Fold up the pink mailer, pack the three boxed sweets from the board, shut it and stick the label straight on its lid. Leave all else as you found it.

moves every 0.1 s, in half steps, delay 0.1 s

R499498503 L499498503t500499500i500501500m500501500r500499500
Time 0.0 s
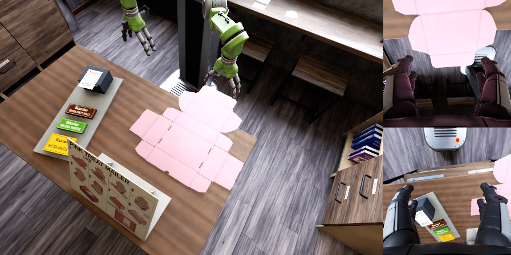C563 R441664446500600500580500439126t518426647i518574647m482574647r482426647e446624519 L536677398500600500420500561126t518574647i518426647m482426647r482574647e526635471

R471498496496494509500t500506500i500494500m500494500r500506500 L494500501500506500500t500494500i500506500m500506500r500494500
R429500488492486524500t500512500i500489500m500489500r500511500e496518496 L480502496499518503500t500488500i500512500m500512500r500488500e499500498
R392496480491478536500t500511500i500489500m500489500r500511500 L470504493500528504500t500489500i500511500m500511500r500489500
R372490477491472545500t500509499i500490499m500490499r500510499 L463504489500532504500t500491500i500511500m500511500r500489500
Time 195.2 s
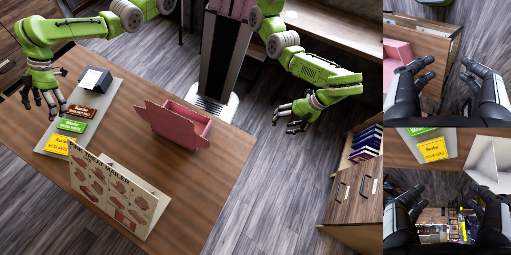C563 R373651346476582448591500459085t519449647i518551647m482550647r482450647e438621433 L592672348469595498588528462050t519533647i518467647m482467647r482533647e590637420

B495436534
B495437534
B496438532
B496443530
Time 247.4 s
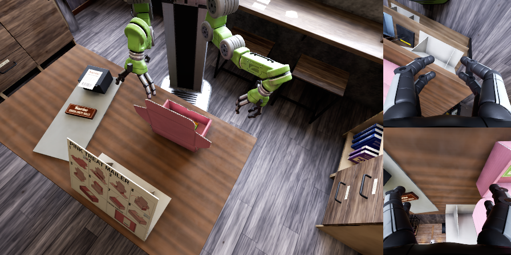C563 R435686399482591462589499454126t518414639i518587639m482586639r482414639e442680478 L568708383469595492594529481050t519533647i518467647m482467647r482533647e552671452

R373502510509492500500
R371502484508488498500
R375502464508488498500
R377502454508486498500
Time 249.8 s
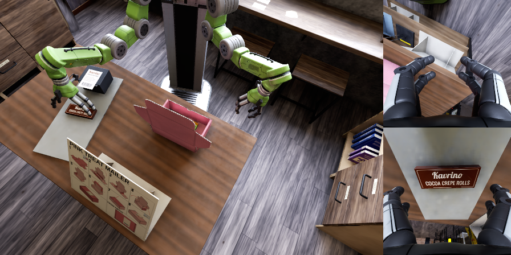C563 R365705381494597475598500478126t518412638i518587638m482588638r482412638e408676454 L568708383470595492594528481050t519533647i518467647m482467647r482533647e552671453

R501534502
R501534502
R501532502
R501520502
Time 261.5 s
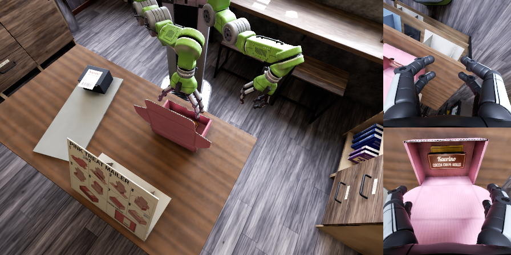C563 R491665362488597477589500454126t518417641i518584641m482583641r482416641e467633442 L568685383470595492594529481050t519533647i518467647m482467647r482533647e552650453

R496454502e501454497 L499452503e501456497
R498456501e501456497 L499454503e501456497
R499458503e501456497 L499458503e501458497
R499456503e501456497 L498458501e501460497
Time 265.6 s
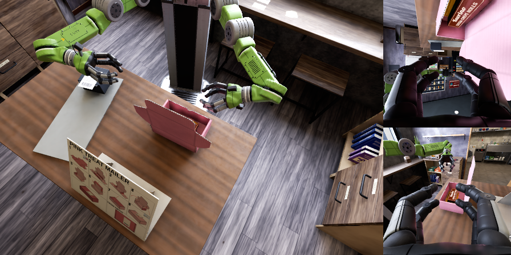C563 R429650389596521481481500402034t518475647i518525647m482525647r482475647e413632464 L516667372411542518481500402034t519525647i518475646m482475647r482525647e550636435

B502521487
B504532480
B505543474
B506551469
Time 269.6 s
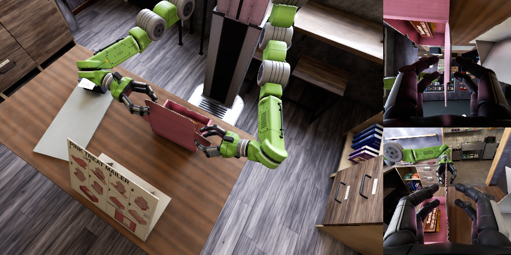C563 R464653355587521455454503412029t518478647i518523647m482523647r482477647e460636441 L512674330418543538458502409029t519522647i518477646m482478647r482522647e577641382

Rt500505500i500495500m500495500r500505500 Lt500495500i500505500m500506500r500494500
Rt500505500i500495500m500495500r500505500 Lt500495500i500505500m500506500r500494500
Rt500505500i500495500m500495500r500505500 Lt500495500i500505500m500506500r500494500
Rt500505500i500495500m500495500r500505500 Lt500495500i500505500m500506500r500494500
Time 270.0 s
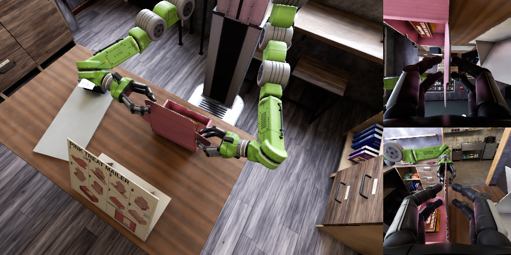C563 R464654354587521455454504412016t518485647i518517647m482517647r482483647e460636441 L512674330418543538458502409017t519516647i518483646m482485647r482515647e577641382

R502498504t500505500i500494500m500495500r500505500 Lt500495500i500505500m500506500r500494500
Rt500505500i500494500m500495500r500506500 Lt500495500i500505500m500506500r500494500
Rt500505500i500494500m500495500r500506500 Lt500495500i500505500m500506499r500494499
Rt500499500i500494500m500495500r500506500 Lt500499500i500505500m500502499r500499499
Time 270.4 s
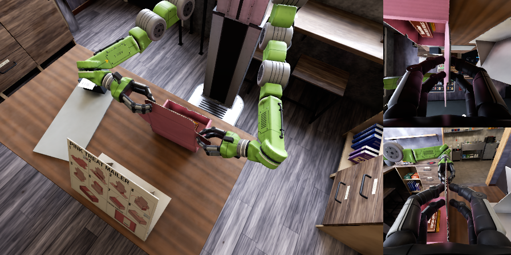C563 R464653354587521455454503412004t518490647i518510647m482511647r482489647e460636441 L512674330418543538459502409005t519510647i518489647m482491647r482509647e577641382

Rt500498500i500499500m500495500r500505500 Li500505500m500501499
Rt500506497i500492496m500494497r500507496 Lt500497499i500503499m500505498r500494498
Rt500513495i500485492m500486493r500515492 Lt500491496i500509496m500512495r500486495
Rt500516493i500480489m500481489r500521488 Lt500486494i500515492m500519491r500479491
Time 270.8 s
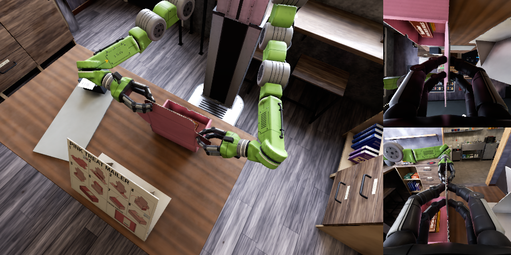C563 R464653354587521455454503412000t518491647i518507647m482508647r482492648e460636441 L512674330418543538458502409000t519509647i518492647m482492647r482508647e577641382

Rr500520489 Lt500485493i500518490m500521489r500478489
Rt500513494 Li500518490m500521489
Rr500519490 Lt500487493
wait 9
L502496504
hold
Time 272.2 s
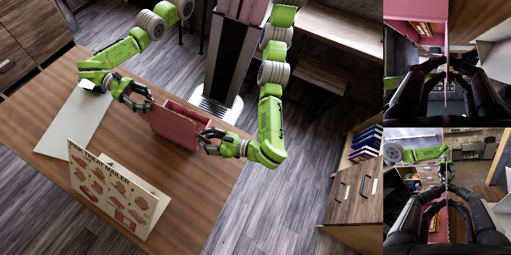C563 R464653354587521455454503412000t518493646i518507646m482507646r482493646e460636441 L512674330418543538458502409000t519506646i518493646m482493647r482506647e577641382

hold
hold
R504498509485500510500e498496496 Le499508498
R507500514467500519500
R510502520456500524500
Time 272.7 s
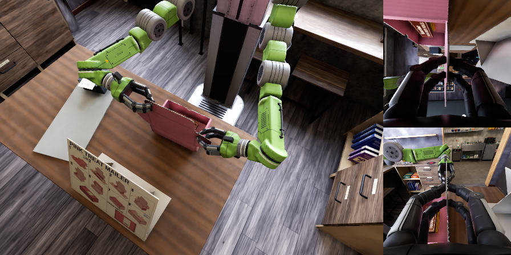C563 R464653355587521455454499411000t518494646i518507646m482507646r482493646e461636442 L512674330418543538459502409000t519506646i518493646m482493647r482506647e577641383

R511502521453500526500r500518491
R511506521449500528500
R511510521445500530500
R510514520442500531500
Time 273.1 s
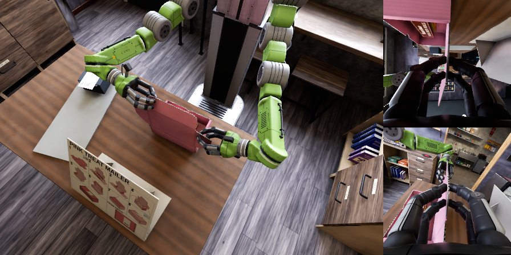C563 R466654358583519447457462418000t519495646i518509647m482506646r482492647e466643449 L512674330418543538458502409000t519507646i518493646m482492647r482505647e577642383

R510518520440500532500m500484491
R509520518438498533500
R508524516438498533500i500478489r500520490
R506526513437500534500
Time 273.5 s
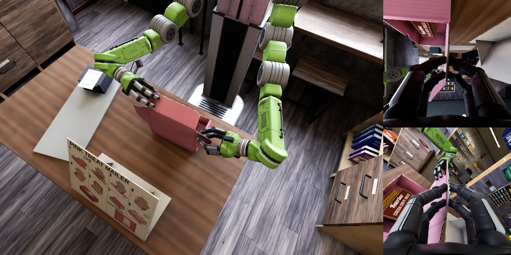C563 R468656362579513440470424443000t519496646i518509647m482506646r482492647e471652456 L512674330418543538458502409000t519507646i518493646m482492647r482505647e577642382

R505528511437500536500
R504530509437500536500
R503530505437500534500
R501530502438500533500
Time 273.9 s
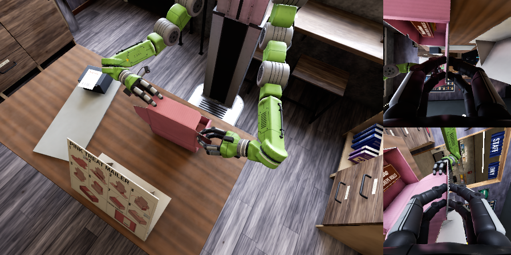C563 R469661364577504437491402483000t519495646i518509647m482506646r482493647e474659459 L512674330418543538459502409000t519506646i518493646m482492647r482505647e577642382

R499528498440502532500
R498526496442502531500
R497524495444502530500
R496522493447500529500
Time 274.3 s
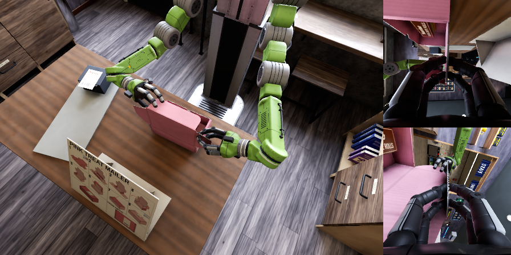C563 R469666363577493437513405527000t519495646i518509647m482507646r482493646e473662459 L512674330418543538459502409000t519506646i518493646m482492647r482505647e577642382

R496520491451500527500
R496516491454502525500
R496512493463502521500 Lt500487494r500482490
R500500500492500506500 Lm500524488r500484491
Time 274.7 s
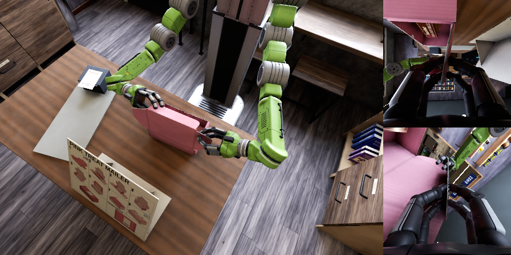C563 R468670361579486441530424558000t518495646i518509647m482506646r482493647e469661454 L512674330418543538458501409000t518507646i518493646m482490647r482504646e577642382

R505490506522500491500
R507486510538500481500
R508484512538500479500
R505484511540502478500
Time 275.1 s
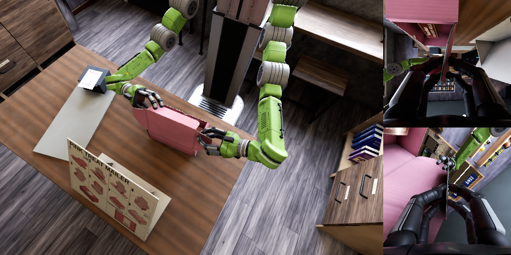C563 R468669362579488440527419551000t518495646i518508647m482506646r482493647e470662455 L512674330418543538458501409000t518507646i518493646m482490647r482504646e578642383

R504486509540502478500
R504484507540500478500i500478488m500484492
R503484505537500479500
R502490504522500487500
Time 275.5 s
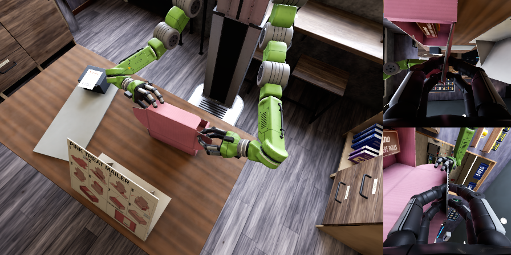C563 R469666363577494437513404525000t518495646i518508646m482507646r482493647e473662459 L513674330418543538458502409000t518507646i518493646m482491647r482504646e577642382

hold
hold
R501494502516502492500
R501486502532502484500
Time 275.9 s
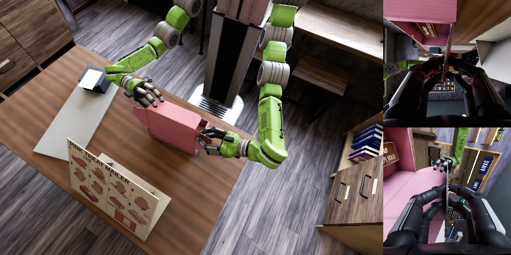C563 R469665363577496437508401515000t518495646i518508646m482507646r482493647e473662459 L512674330418543538458502409000t518507646i518493646m482491647r482504646e577642382

R502482504538500479500
R502482504538500479500t500509495i500483492m500487494r500514493
R501482502540500478500t500503499i500494498m500495498r500505498
R500482500538500479500t500499500i500501500m500501500r500499500
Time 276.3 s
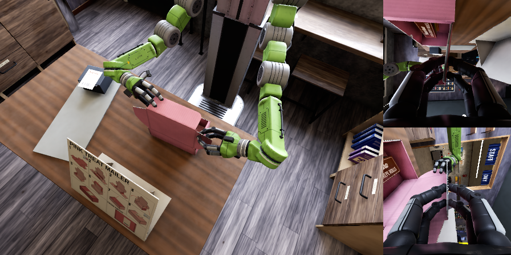C563 R469662363577502436494401489000t518494646i518508646m482507646r482494647e474660460 L512674330418543538458502409000t518507646i518493646m482491647r482505646e577642382

R500488500525500487500t500499500i500501500m500501500r500499500
R497494504511500495500t500499500i500502500m500501500r500498500
R479494520505500497500t500498500i500502500m500502500r500498500
R458490537505500497500t500494500i500505500m500505500r500494500 Lm500524487
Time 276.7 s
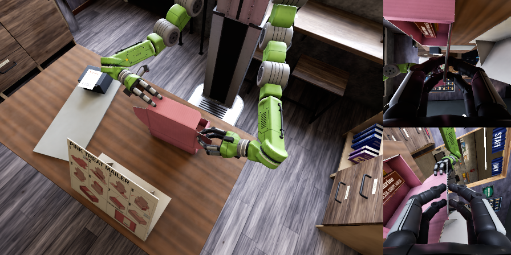C563 R468660363578507437485406471002t518492646i518510647m482510647r482492647e473658459 L512674330418543538458502409000t518507646i518493646m482491647r482505646e577642382

R446490545507500496500t500489500i500510500m500511500r500489500
R445490543504498498500t500498500i500501500m500502500r500498500
R453494530488484517500t500496500i500504500m500504500r500495500
R462500514471468537500t500493500i500507500m500506500r500493500 Lt500490496i500514493m500518492r500486494
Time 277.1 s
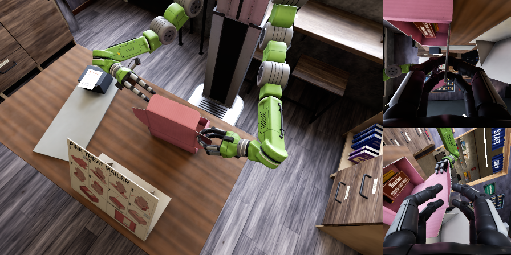C563 R458659371578508438483407467017t518484646i518517647m482517647r482484647e469656460 L512674330418543538458502409000t518507646i518493646m482492647r482505647e577642382

R469502504462460548500i500507500 Lt500497499i500505498m500506498r500495498
R470502504461460551500 Lt500501500i500499500m500499500r500501500
R473502504463464547500 Li500499500
R476500505466466544500e461426462 Lt500501499i500498499m500499499r500501499e498500496
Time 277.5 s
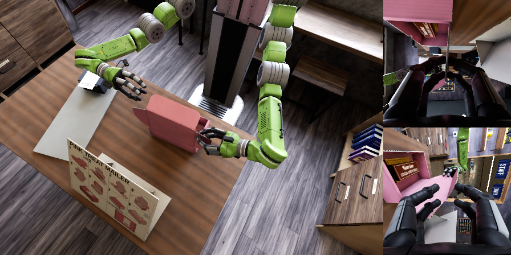C563 R451660373587519455517402491029t518478646i518523647m482522647r482478647e456646451 L512674330418543538459502409000t518508647i518492646m482491647r482507647e577642382

R477500507466466544500 L504496504497500495500t500499499i500501499m500501499r500499499
R474500506463464547500 L505496502493500486500t500502500i500498500m500498500r500502500
R475506504462462550500 L507500501488500477500t500510500i500492501m500491500r500511500
R477508498461460551500 L508500498489500474500t500516500i500486501m500486500r500518500
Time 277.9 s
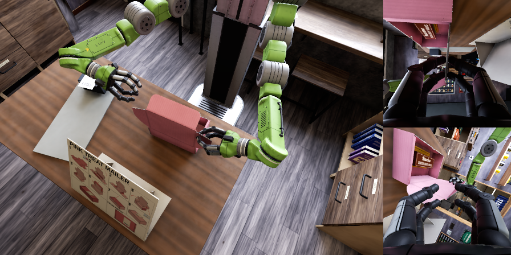C563 R445661374588537470545414524030t518477646i518523647m482523647r482477647e449629443 L513674330420547537459502409002t518509646i518491646m482490647r482508647e577642383

R482510491459460552500 L508500498488500472500t500511500m500489500r500513500
R492512484459460552500 L506498499487502473500i500493500
R503512479459462552500e525526483 L507500501487502473500m500498500r500501500
R509512478461462551500e533528490 L507498501487500475500
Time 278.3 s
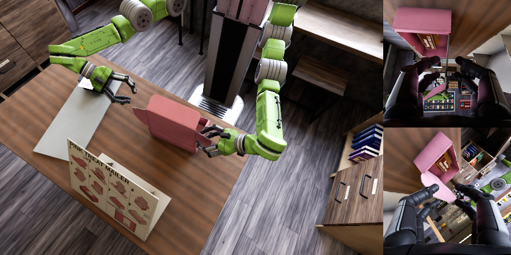C563 R441664373579557479558441556030t518477646i518523647m482523647r482477647e449624439 L514675329430563533459502409029t518523646i518479647m482478647r482523647e575640384

R513512476461462551500e538530496 L507498501489500474500
R513512478461460551500e539538498 L506500499488500472500e489490496
R510508484468468538500e532532502 L504498500489502479500
R505504493483484520500
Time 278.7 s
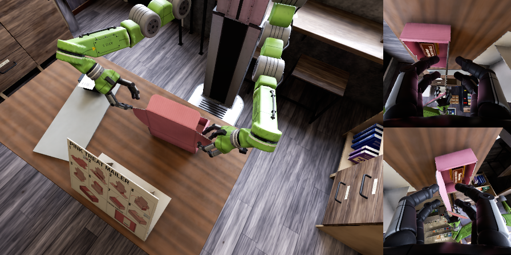C563 R442668367558579478549488586030t518477646i518523647m482523647r482477647e457631438 L516676329445579527459502409030t518523646i518477647m482477647r482523647e572639385

hold
L501500502
hold
hold
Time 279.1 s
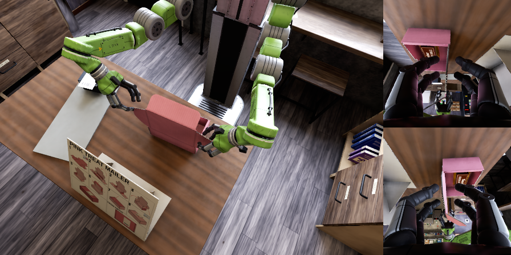C563 R442668366552582476544498590030t518477646i518523647m482523647r482477647e459633438 L516676329449582525458502409030t518523646i518477647m482477647r482523647e571638386

hold
R503496505
hold
R502498504
hold
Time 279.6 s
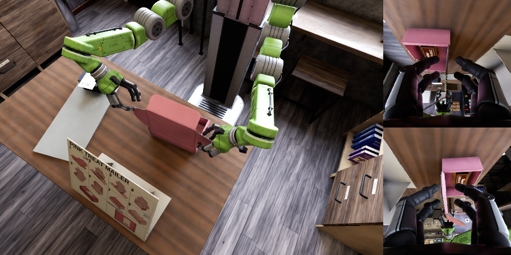C563 R443668366552582476544498590030t518477646i518523647m482523647r482477647e459633439 L516676329449582525458502409030t518523646i518477647m482477647r482523647e571638386

hold
R508510494498500501500 L499502503498498501500
R513524487495500503500 L496506504496498502500
R519532484495500503500 L496508506495496503500
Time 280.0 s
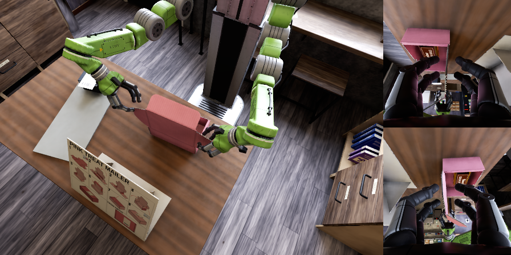C563 R443670365552582476544499590030t518477646i518523647m482523647r482477647e459634438 L516676329448582524459501409030t518523646i518477647m482477647r482523647e571639386

R519532484495500503500 L496508506495496503500
R519530484493500504500 L496506504493498504500
R515528486493500504500 L496508504495498503500
R510518493 L497504504496498502500
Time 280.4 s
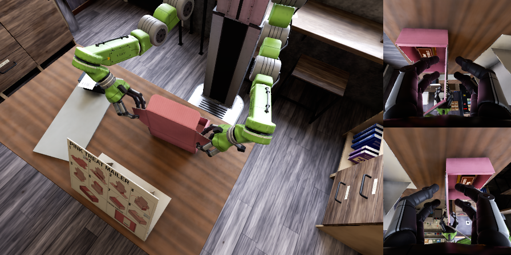C563 R447677361550582472543504590030t518477646i518523647m482523647r482477647e462640438 L515678329446582520461496408030t518523646i518477647m482477647r482523647e571642389

hold
hold
Rt500502500i500497500m500497500r500504500 Lt500498500i500503500m500504500r500497500
Rt500505500i500494500m500494500r500506500 Lt500495500i500505500m500506500r500495500
Rr500506500 Li500505500m500506500r500495500
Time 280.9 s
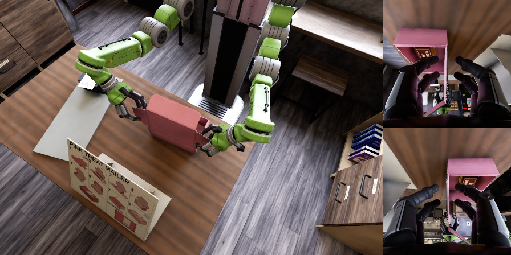C563 R447679360550582471543505590029t518478646i518523647m482523647r482478647e463642438 L514679329446582519461495408029t518523646i518478647m482477647r482522647e571644390

Rt500505500i500494500m500494500r500506500 Lt500495500i500505500m500506500r500495500
Rt500505500i500494500m500494500r500506500 Lt500495500i500505500m500506500r500495500
Rt500505500i500494500m500494500r500506500 Lt500495500i500505500m500506500r500495500
Rt500505501i500494500m500494500r500506500 Lt500495500i500505500m500506499r500495500
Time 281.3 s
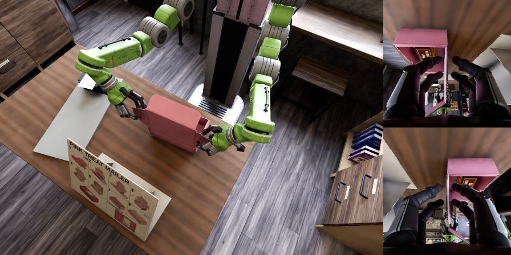C563 R448679360550582471544505590015t518484646i518515647m482515647r482486647e463642438 L514679329446582519461495408016t518516646i518484647m482485647r482516647e571644390

Rt500505500i500494499m500494499r500506499 Lt500495500i500505500m500506499r500495500
Rt500505500i500494500m500494500r500506500 Lt500495500i500505500m500506500r500495500
Rt500506500i500495500m500494500r500505500 Lt500495500i500505500m500505500r500494500
Rt500505500i500499500m500500499r500501500 Lt500495500i500506500m500501500r500494500
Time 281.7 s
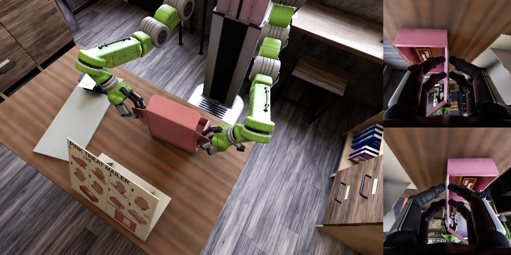C563 R448679360550582471544505590002t518491647i518509647m482509647r482492647e463642438 L514679329446582519461495408004t518510646i518490647m482491647r482510647e571644390

Rt500505497i500492496m500492496r500509496 Lt500498499i500504498m500505498r500496498
Rt500509494i500484491m500484491r500516491 Lt500494496i500511494m500513494r500489494
Rt500512493i500478488m500479489r500521488 Lt500489493i500518490m500520489r500483490
Ri500480490 Lt500487493i500518490m500521489r500481490
